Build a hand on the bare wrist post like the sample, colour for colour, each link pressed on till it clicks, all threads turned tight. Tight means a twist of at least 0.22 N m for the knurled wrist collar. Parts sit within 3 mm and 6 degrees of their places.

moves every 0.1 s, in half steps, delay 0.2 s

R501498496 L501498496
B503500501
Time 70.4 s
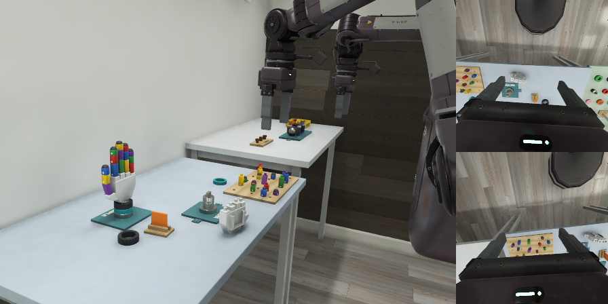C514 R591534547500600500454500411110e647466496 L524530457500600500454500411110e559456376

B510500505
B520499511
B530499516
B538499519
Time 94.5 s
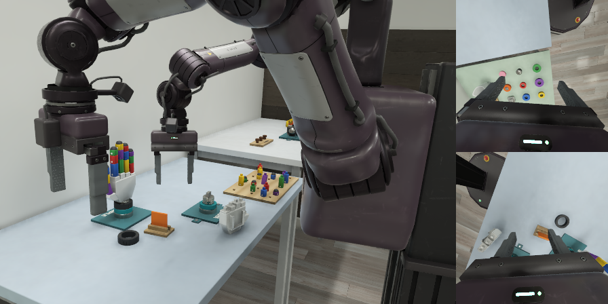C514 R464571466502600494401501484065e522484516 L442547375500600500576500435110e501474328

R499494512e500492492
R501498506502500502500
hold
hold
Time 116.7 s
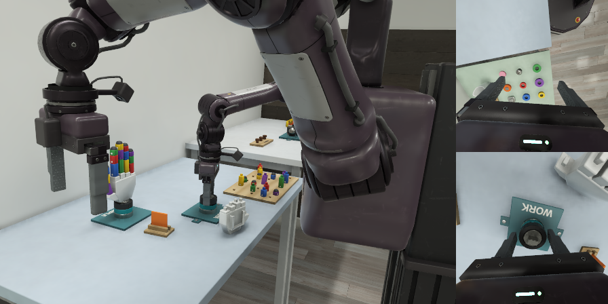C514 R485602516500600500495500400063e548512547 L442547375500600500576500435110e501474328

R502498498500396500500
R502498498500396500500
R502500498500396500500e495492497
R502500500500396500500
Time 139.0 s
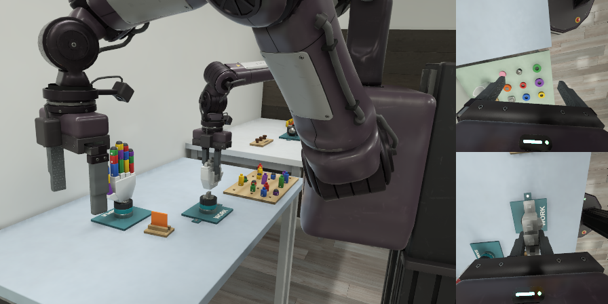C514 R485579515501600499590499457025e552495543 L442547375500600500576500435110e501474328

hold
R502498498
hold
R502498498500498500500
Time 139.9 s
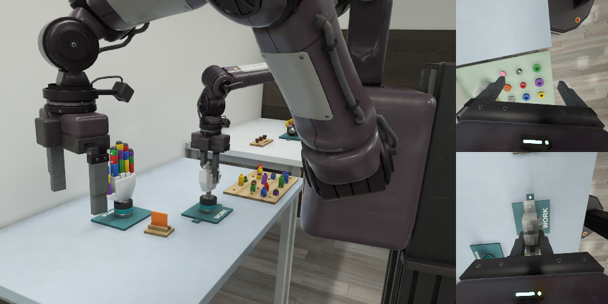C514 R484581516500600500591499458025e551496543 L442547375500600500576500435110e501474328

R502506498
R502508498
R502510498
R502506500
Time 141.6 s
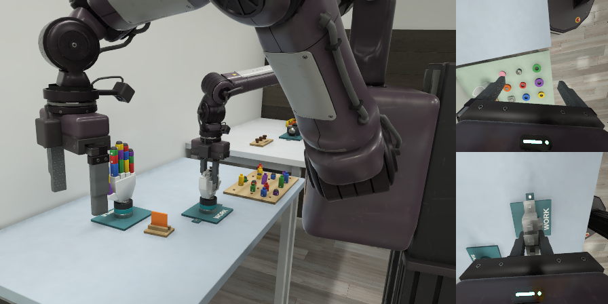C514 R484586515500600500591500458025e550498543 L442547374500600500576500435110e501474328

hold
hold
R505496497500500500500
hold
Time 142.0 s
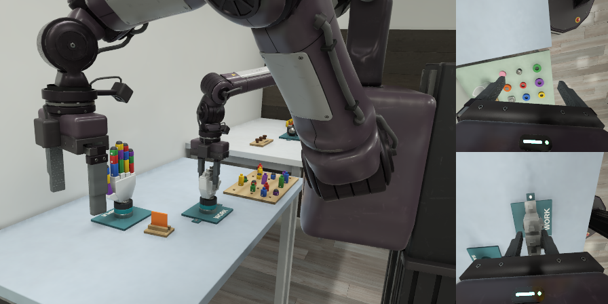C514 R484587516500600500590500457038e550499544 L442548375500600500576500435110e501474328

hold
hold
R500478498
R499452496500500500522e500476490
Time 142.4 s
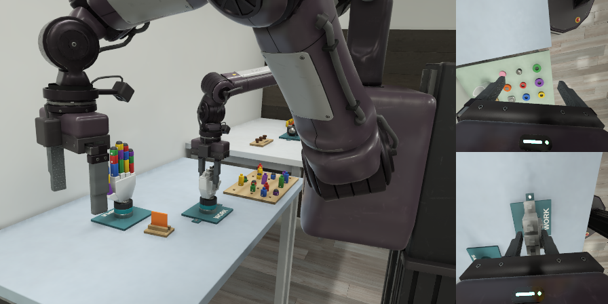C514 R484586516500600500590500457038e550498544 L442547375500600500576500435110e501474328

R489434485e492462480
R476432470500498500500e477448466
R458456449500494500500e453452456
R445488434500494500500e429470453
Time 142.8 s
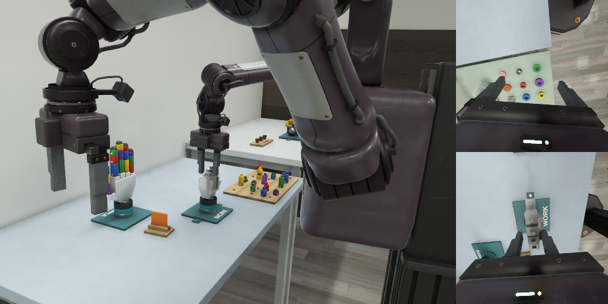C514 R483578514500600500590500457038e551494542 L442547375500600500576500435110e501474328

R437520426500492500500
R435540426500492500500
R438554429500492500500
R442560431500490502500
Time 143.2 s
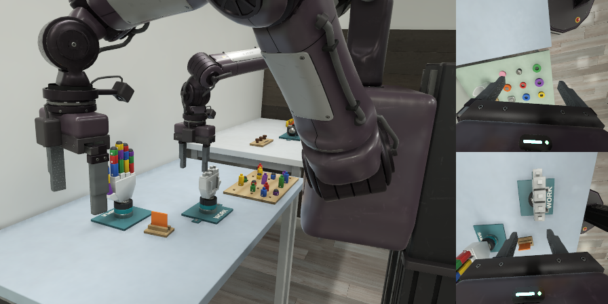C514 R472574501500600500592500462060e537487532 L442547375500600500576500435110e501474328

R445562436500492502500
R450560441500494502500
R461550454
R476534472
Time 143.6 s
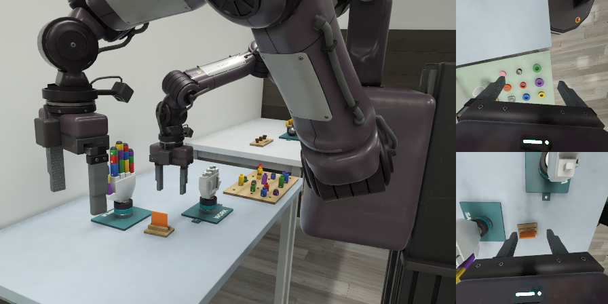C514 R458586486501600500595499468060e519492521 L442547375500600500576500435110e501474328

R491516488
hold
hold
hold
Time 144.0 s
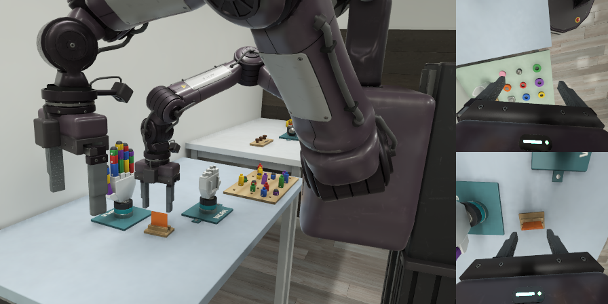C514 R452595478500600500595500469060e512497515 L442547374500600500576500435110e501474328

hold
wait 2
R503498503
hold
hold
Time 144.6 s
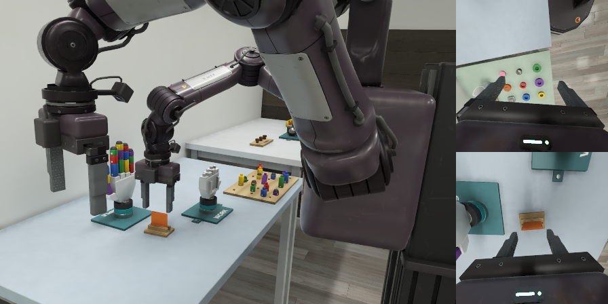C514 R452595478500600500595500469060e512497515 L442547375500600500576500435110e501474328

hold
R502514500
R502528498500500500460
R504526499500500500460
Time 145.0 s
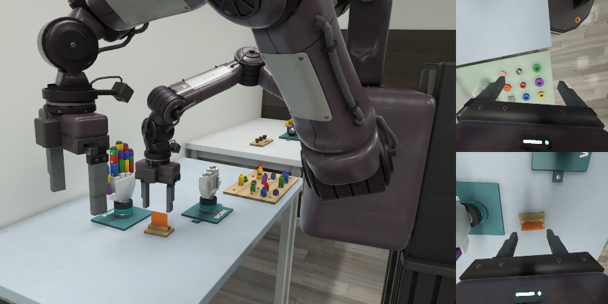C514 R452595479500600500595500469060e512497515 L442547375500600500576500435110e501474328

R502514498500500500460
R502506500
hold
R504498501500500502460
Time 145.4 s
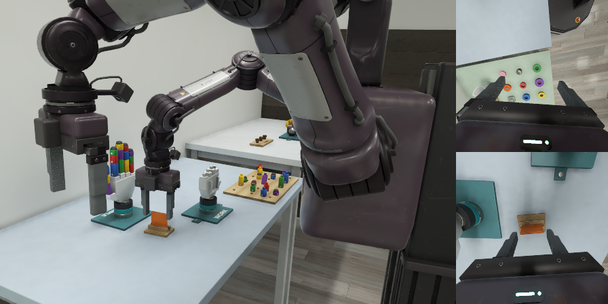C514 R452600478500600500595500469055e511500515 L442547375500600500576500435110e501474328

R504498501500500502490
R502498500500500500490
R502498500500500500490
hold
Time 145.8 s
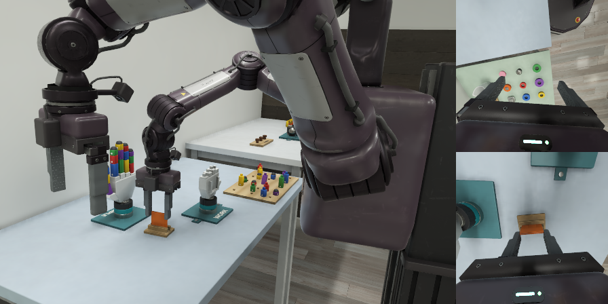C514 R452600478500600500595500469046e511500515 L442547375500600500576500435110e501474328

hold
R502478502
R503454503500496500500
R512432509500478500500
R523420517500458500500e532448505
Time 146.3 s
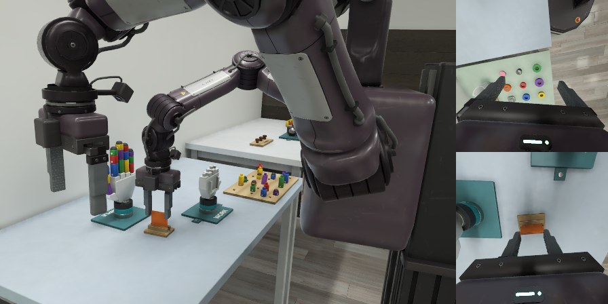C514 R452598478500600500595500469046e511499515 L442547375500600500576500435110e501474328

R533418526500446500500e543444510
R541424534500442498500e550450515
R548432540500442498500e557458521
R553438545500442500500e562462524
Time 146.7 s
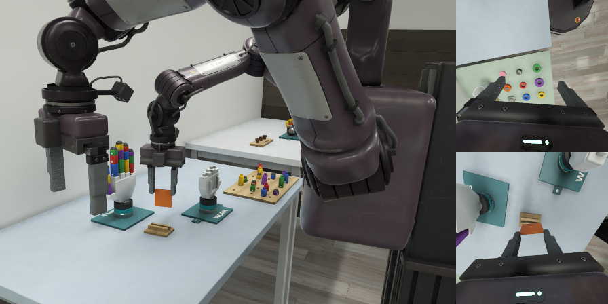C514 R456582482499600500600501496046e519489517 L442547374500600500576500435110e501474328

R557446548500442500500e566468527
R560452553500440498500e566474525
R564458553500440498500e568480526
R565466556500440500500e572488527
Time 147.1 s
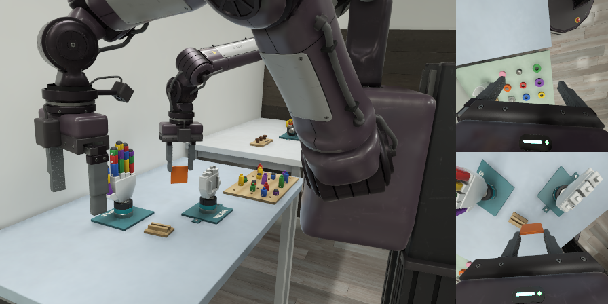C514 R467568491499600500592501540046e534480524 L442547375500600500576500435110e501474328

R567480556500440500500e571496529
R567494556500442500500
R560518551500454500500
R548540540500466498500
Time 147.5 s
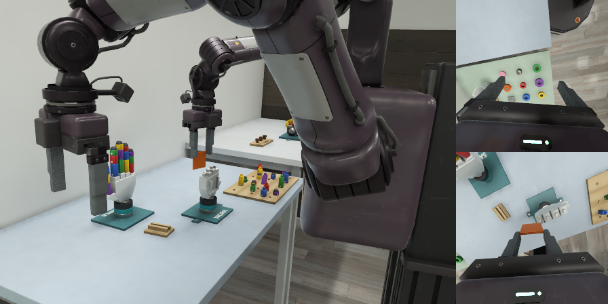C514 R481561503500600500565501576046e551477530 L442547375500600500576500435110e501474328

R527544525502482498500e510538529
R512538511502494500500
R506522501
hold
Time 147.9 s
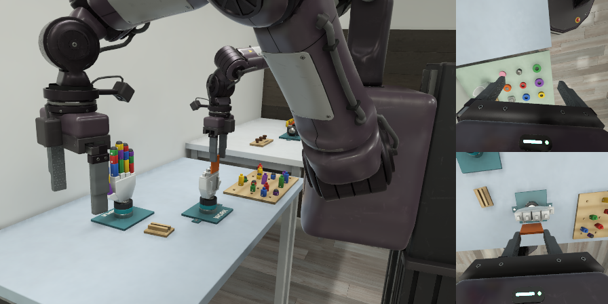C514 R491568512500600500542500591046e560484538 L442547375500600500576500435110e501474328

hold
hold
hold
hold
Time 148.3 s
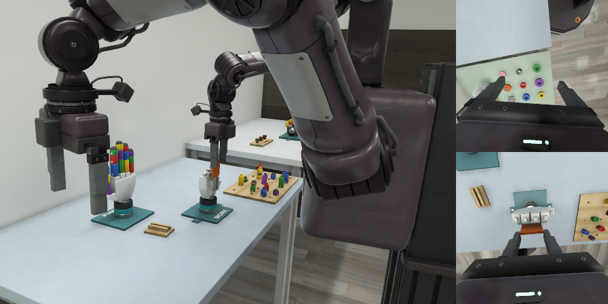C514 R491571513500600500542500591046e560486539 L442547375500600500576500435110e501474328

hold
R500500498
hold
hold
hold
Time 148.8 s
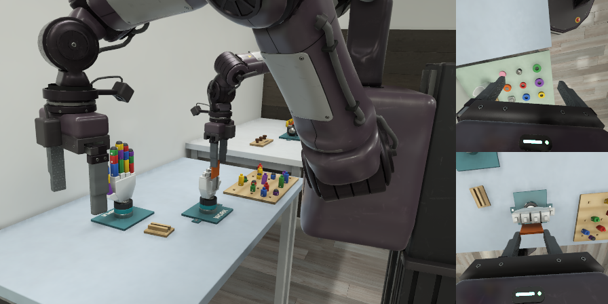C514 R491571512500600500542500591046e559486539 L442547375500600500576500435110e501474328

R500500502
R495502503
hold
R500504500
R502506498
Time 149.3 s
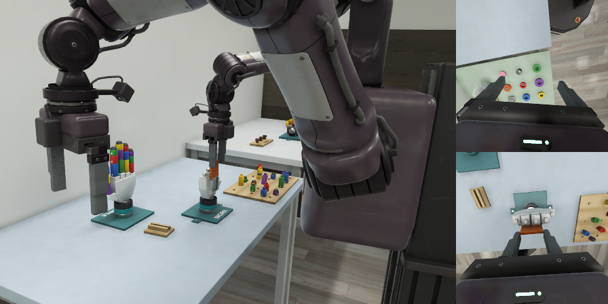C514 R490571513500600500542500591046e559486539 L442547375500600500576500435110e501474328

R502508498
R502508500
R502508500
hold
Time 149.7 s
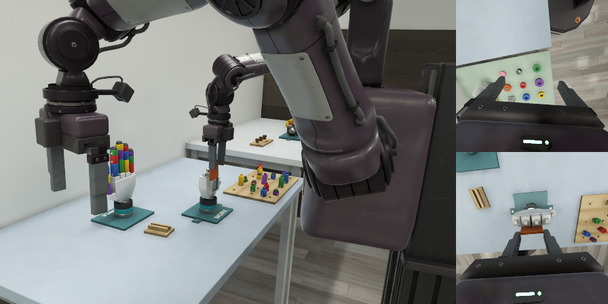C514 R490573513500600500542500591046e558486539 L442547375500600500576500435110e501474328

hold
R502500498
hold
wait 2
R502512498
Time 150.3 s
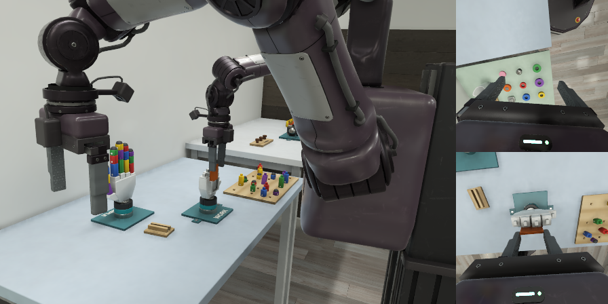C514 R490574513500600500542500591046e558487539 L442547375500600500576500435110e501474328

R502528498
R504532501
R504528501e489526512
R502518498e491524512
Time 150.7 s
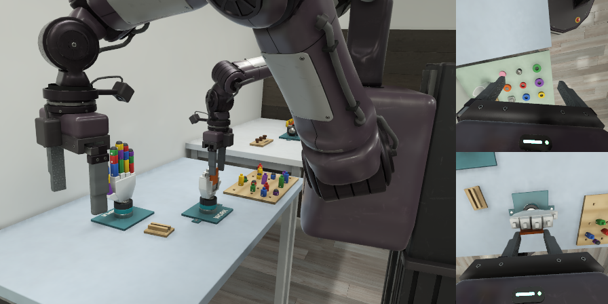C514 R490578513500600500542500591046e557488540 L442547375500600500576500435110e501474328

R502510500e491510504
hold
hold
hold
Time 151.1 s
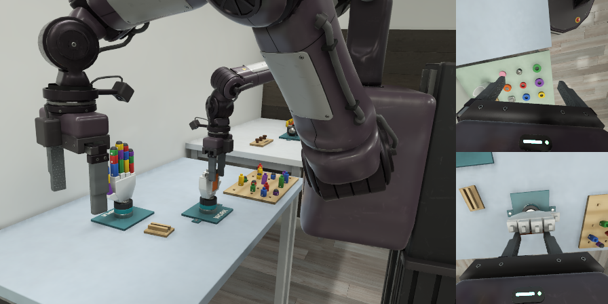C514 R490582513500600500542500591046e556492542 L442547375500600500576500435110e501474328

hold
R502500498500500500511
hold
hold
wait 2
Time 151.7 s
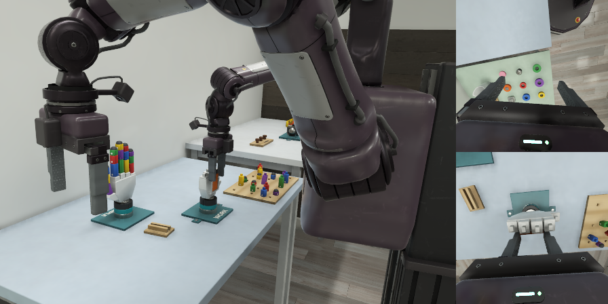C514 R490582513500600500542500591050e556492542 L442547375500600500576500435110e501474328

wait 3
R502484500
R502468500
R500456498
R502450498
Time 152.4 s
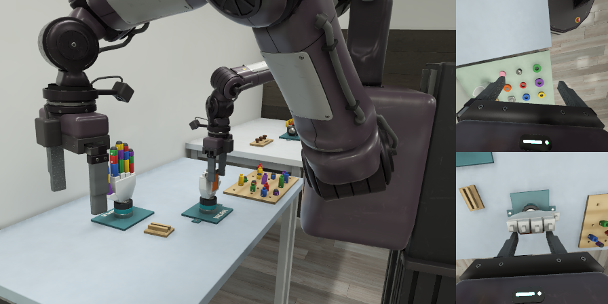C514 R490581513500600500542500591057e556491542 L442547375500600500576500435110e501474328

R502456500
R502470500
R502484498
hold
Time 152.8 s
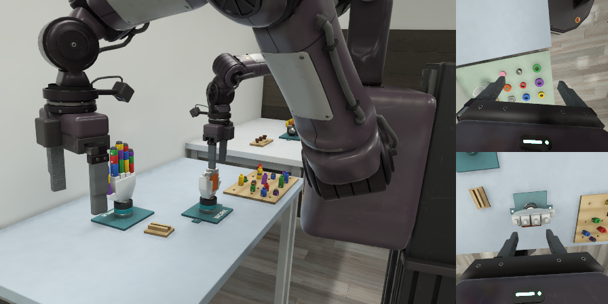C514 R490571513500600500542500591057e558489541 L442547375500600500576500435110e501474328

hold
hold
B499496495
B497486482
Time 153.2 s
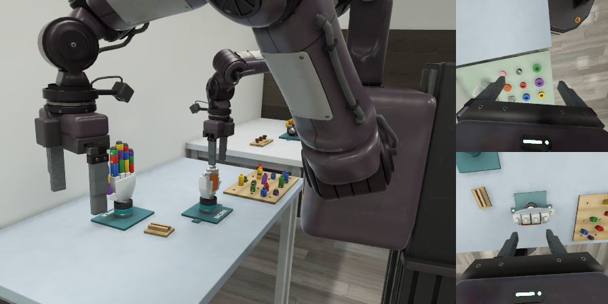C514 R490569513500600500542500591057e558488540 L442547375500600500576500435110e501474328

B494471465
B490458450
B488451440
B488450438
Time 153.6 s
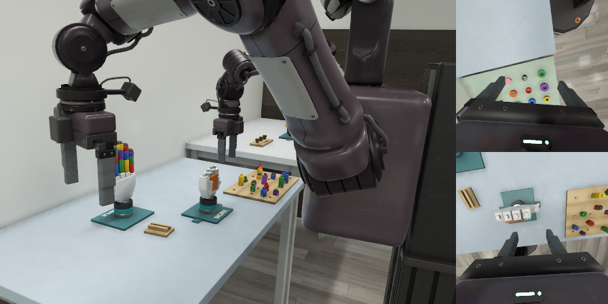C514 R501569524500600501548499587057e568488546 L443548390501600501571500429110e500474337

B489454444
B491464455
B495478471
B498492489
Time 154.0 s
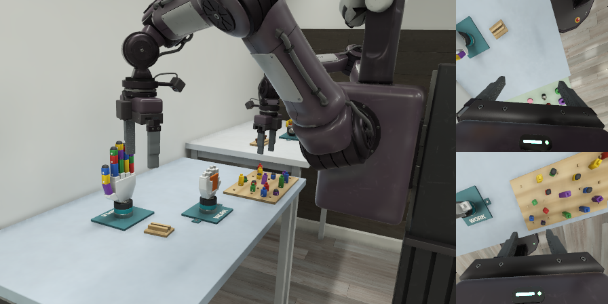C514 R535570556500600500563501577057e603488563 L454547435500600500557500418110e498474370

hold
hold
hold
hold
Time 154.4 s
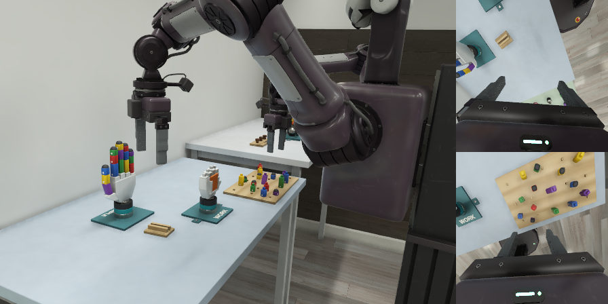C514 R540569559500600500566500575057e613488566 L455548440500600500554500416110e499474379

hold
hold
hold
hold
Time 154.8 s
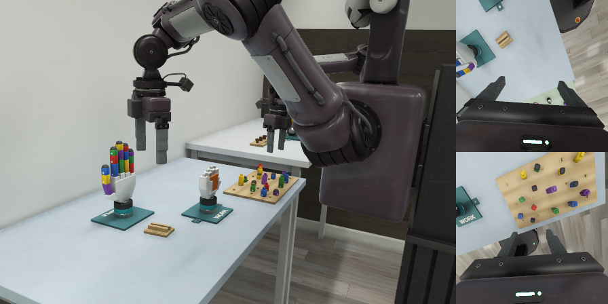C514 R541569559500600500566500575057e613488566 L455547441500600500554500416110e499474379

R500512510500518500470
R498524526500536500500
R496530534500550500500
R496532534500558500500
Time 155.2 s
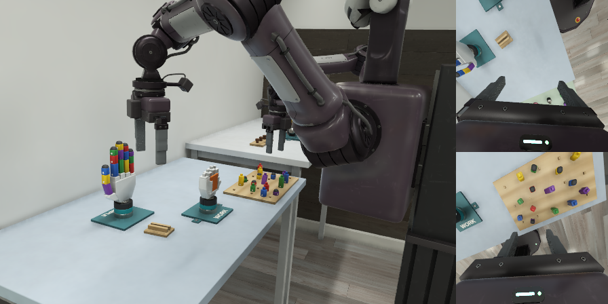C514 R540571561500600500573500569057e613489567 L455547440500600500554500416110e499474379

R496534534500560500500
R496532534502562500500e488514508
R496532534502562500500e488514508
R496532534502560502500e488514508
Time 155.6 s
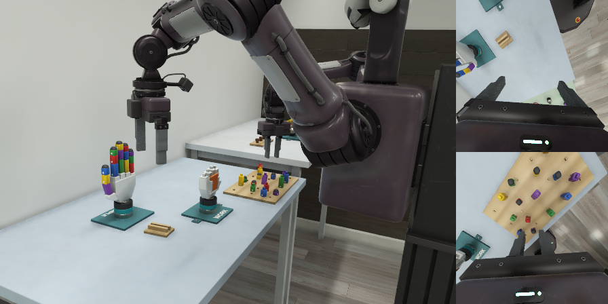C514 R539579569500600500595500531027e611493569 L455547441500600500554500416110e499474379

R496534534500560502500
R496532536500560500500
R495534538500554500500
R495536538502542500500
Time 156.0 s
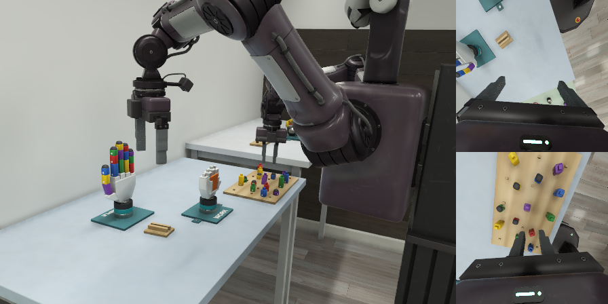C514 R537586577500600500599500485027e609496571 L455547440500600500554500416110e499474379

R496534534502524500500
R498528528500508500500e484520507
R498514516e488518506
hold
